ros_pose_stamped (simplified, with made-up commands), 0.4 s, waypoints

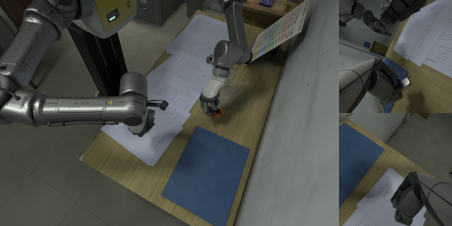R 527 -322 114, -1 58 -82, 1 -82 -58, 0, tips 22 48 87, 19 51 134, 7 47 80, -11 43 71. L 686 -115 83, 39 -7 -92, 21 98 2, 18, tips 15 -32 135, 26 -65 136, 7 -67 136, -11 -47 60. Base. Camera 780 -577 761, -29 44 -85, 83 55 0
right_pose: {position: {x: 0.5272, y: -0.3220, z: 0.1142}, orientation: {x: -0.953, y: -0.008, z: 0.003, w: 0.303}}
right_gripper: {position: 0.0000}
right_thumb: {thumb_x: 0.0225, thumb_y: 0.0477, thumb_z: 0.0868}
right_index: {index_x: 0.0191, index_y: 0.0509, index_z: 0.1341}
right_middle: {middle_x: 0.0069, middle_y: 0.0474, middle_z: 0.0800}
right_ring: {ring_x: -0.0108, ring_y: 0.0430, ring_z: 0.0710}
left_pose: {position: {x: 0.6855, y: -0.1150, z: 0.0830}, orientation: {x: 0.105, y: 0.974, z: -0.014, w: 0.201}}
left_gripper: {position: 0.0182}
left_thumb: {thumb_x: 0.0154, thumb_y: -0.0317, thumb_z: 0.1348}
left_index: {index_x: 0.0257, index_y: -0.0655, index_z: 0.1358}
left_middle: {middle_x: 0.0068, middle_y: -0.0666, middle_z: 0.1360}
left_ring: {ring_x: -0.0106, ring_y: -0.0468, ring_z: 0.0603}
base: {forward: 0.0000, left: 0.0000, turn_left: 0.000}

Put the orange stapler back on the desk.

right_thumb: {thumb_x: 0.0227, thumb_y: 0.0480, thumb_z: 0.0868}
right_index: {index_x: 0.0191, index_y: 0.0510, index_z: 0.1341}
right_middle: {middle_x: 0.0069, middle_y: 0.0474, middle_z: 0.0799}
right_ring: {ring_x: -0.0108, ring_y: 0.0430, ring_z: 0.0709}
left_pose: {position: {x: 0.7062, y: -0.0906, z: 0.0629}, orientation: {x: -0.011, y: 0.995, z: -0.007, w: 0.103}}
left_gripper: {position: 0.0033}
left_thumb: {thumb_x: 0.0184, thumb_y: -0.0607, thumb_z: 0.1248}
left_index: {index_x: 0.0235, index_y: -0.0514, index_z: 0.1307}
left_middle: {middle_x: 0.0061, middle_y: -0.0518, middle_z: 0.1291}
left_ring: {ring_x: -0.0106, ring_y: -0.0469, ring_z: 0.0604}
